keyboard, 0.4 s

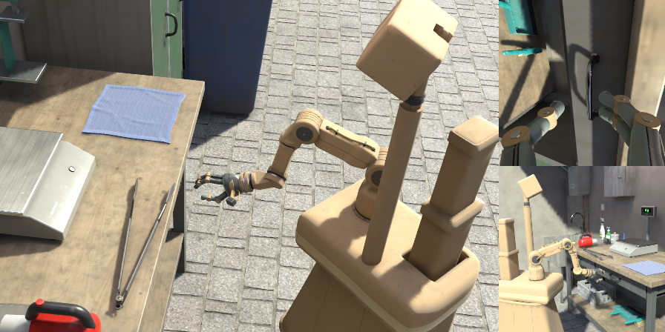R -62 1330 1436, -93 36 8, -36 -93 3, 37, tips 0 -27 122, 10 25 123, -10 25 123. Camera 1397, 4 65 76, 100 -6 0

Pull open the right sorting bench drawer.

> a20 f11 w24 i1 e1 j12
